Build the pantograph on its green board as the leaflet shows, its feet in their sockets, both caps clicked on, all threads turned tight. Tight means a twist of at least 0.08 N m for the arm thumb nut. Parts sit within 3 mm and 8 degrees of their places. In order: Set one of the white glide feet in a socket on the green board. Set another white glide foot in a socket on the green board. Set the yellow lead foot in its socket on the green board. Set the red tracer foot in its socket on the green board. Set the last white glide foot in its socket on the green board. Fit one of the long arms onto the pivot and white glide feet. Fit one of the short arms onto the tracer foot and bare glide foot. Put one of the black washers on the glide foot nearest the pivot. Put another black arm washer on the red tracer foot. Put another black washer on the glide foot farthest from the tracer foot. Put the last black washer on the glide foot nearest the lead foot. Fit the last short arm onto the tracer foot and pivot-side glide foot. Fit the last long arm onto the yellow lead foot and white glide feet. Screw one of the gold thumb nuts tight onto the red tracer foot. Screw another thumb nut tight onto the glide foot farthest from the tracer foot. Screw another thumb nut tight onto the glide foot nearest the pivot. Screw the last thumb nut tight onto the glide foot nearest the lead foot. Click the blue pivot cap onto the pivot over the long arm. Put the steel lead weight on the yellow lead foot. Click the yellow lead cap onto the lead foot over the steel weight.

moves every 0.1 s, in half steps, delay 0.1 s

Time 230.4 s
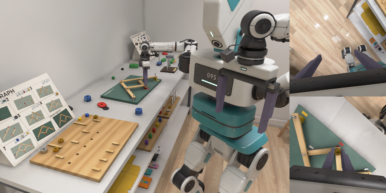C525 R496649624500600500513500401025e571582614 L567584391500600500442500581128e642526392

R500502500500500500510
R500502500500500500507
hold
hold
R500500500500492500500e500506500
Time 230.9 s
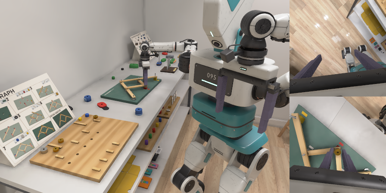C525 R496649624500600500513500401031e571582614 L567584391500600500442500581128e642526392

R500498500500454500500e498510501
R500498500500412500500
R500500500500394500500e500500500
R500502500500392500500
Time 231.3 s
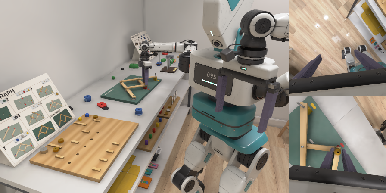C525 R496649624500600500546500411032e571583614 L567584391500600500442500581128e642526392

R498500501500392500500e500502500
R500500500500392500500
R500498500500392500500e504504500
R500498500500392500500
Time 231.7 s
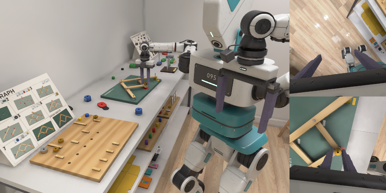C525 R496649624500600500596500473032e571583614 L567584391500600500442500581128e642526392

R500500500500392500500e498506501
R500502500500392500500
R500500500500392500500
R500500500500392500500e504502500
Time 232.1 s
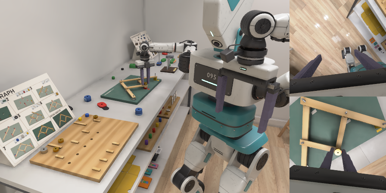C525 R496649624500600500585500552032e570584614 L567584391500600500442500581128e642526392

R500500500498392501500
R501500502500392500500e500502500
R501500502500392500500
R500498500500392500500e498506501
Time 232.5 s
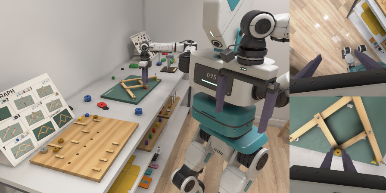C525 R496649624500600500520500598032e570584614 L567584391500600500442500581128e642526392

R500498500500392500500
R499500498500392500500
R500500500500392500500e498502501
R500500500500392500500
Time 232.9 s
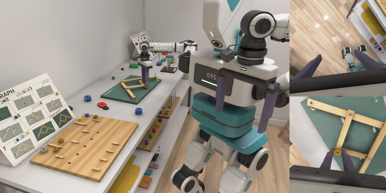C525 R496649624500600500442500581032e570583614 L567584391500600500442500581128e642526392

R500500500500392500500e500502500
R500500500500392500500
R500500500500392500500e500502500
R500500500500392500500
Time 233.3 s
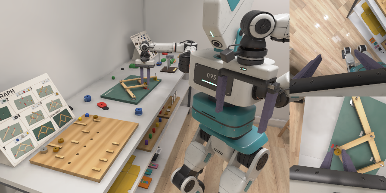C525 R496649624500600500401500513032e571584614 L567584391500600500442500581128e642526392

R500500500500390500500e498502501
R500500500500392500500
R500500500500392500500e498502501
R500500500502400499468
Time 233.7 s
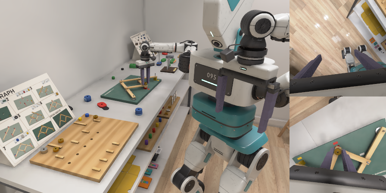C525 R496649624499600500423499436032e571584614 L567584391500600500442500581128e642526392

R500500500502438499500
R500500500500478500500
R500500500500496500500
hold
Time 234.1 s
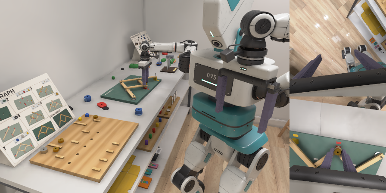C525 R496649624500600500462500407025e571584614 L567584391500600500442500581128e642526392

hold
R500500500500508500500
R500500500500546500500e498506501
R500500500500588500500
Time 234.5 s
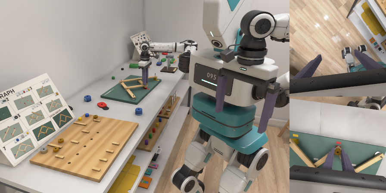C525 R496649624500600500460500408024e571583614 L567584391500600500442500581128e642526392

R500500500500606500500e498502501
R500500500500608500500
R500500500500608500500e498502501
R500500500500610500500
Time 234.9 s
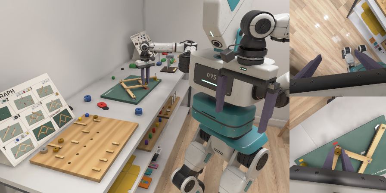C525 R496649624500600501409500458024e571584614 L567584391500600500442500581128e642526392

R500500500498610501500e500502500
R500500500498610501500
R500500500500610500500e498502501
R499500498500608500500
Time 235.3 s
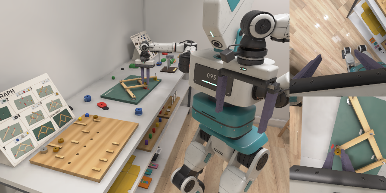C525 R496649624500600500408500539024e570584614 L567584391500600500442500581128e642526392

R499500498501608502500e500502500
R500500500501610502500
R500500500500610500500e504502500
R500500500500610500500
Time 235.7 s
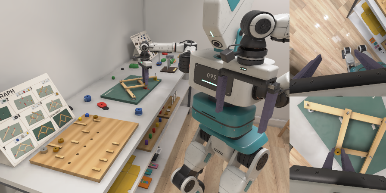C525 R496649624501600500467500594024e571583614 L567584391500600500442500581128e642526392

R500500500500608500500e498504501
R500500500501608502500
R498500501501610502500
R498500501500610500500e498502501
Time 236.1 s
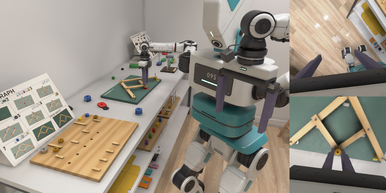C525 R496649624500600500547500588024e571584614 L567584391500600500442500581128e642526392

R498500501500610500500
R500500500500610500500
R500500500501608502500e500502500
R500500500500608500500
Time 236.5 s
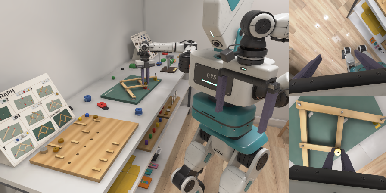C525 R496649624500600499597500525024e571583614 L567584391500600500442500581128e642526392

R498500501500610500500e500498500
R498500501500610500500
R500500500502608499500e500498500
R500500500500608500500
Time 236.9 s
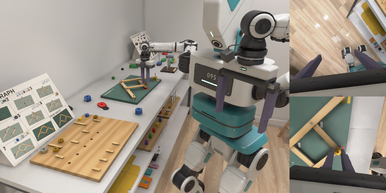C525 R496649624500600499584500445024e571583614 L567584391500600500442500581128e642526392

R500500500500610500500e500500500
R500500500500602500500
R500500500500564500500e500500500
hold
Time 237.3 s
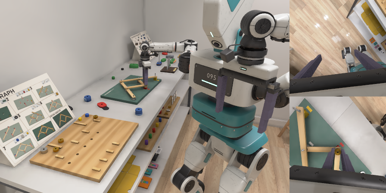C525 R496649624500600500518500402024e571582614 L567584391500600500442500581128e642526392

hold
R500500500500500500500
hold
R500500500500500500510
R500500500500500500508
hold
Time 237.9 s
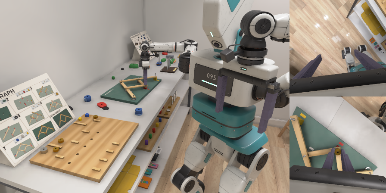C525 R496649624499600500508500400024e571583614 L567584391500600500442500581128e642526392

hold
R500500500500492500500
R500500500500454500500
R500500500500414500500e498506501
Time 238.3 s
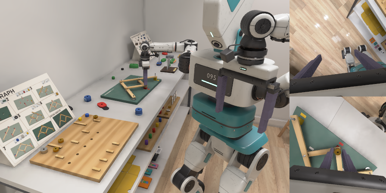C525 R496649624500600500511500401032e571583614 L567584391500600500442500581128e642526392

R500500500500396500500
R500502500500392500500e500504500
R500502500500392500500
R500498500500392500500e500500500
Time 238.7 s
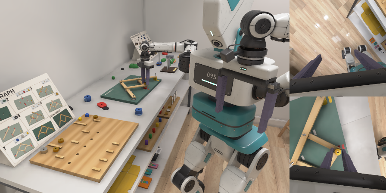C525 R496649624500600499574500433032e571583614 L567584391500600500442500581128e642526392

R500498500500392500500
R500500500501392502500e500502500
R500500500501392502500e500504500
R500500500500392500500e498508501
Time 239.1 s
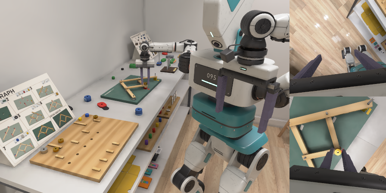C525 R496649624500600499600500508032e571583614 L567584391500600500442500581128e642526392

R500500500500390500500
R500500500500392500500
R501500502500392500500e498504501
R500500500500392500500
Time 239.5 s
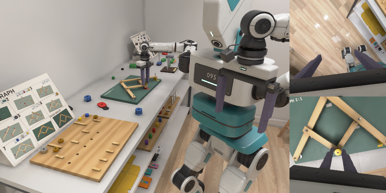C525 R496649624500600500561500579032e570583614 L567584391500600500442500581128e642526392

R500500500500392500500
R500500500500392500500e503504501
R500500500500392500500
R500500500500392500500e500500500
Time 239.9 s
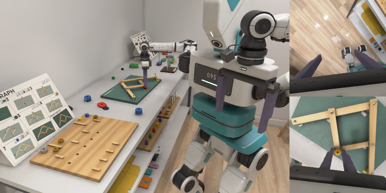C525 R496649624500600500484500599032e570584614 L567584391500600500442500581128e642526392

R500498500500392500500
R500498500500392500500e504504500
R500500500500392500500
R500500500500392500500e500502500
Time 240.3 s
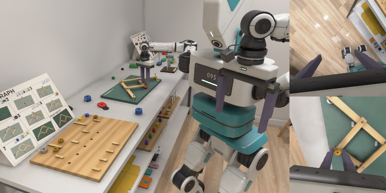C525 R496649624500600501417500555032e571584614 L567584391500600500442500581128e642526392

R500500500500392500500
R500500500500392500500e498502501
R500500500500392500500
R500500500500392500500e498502501
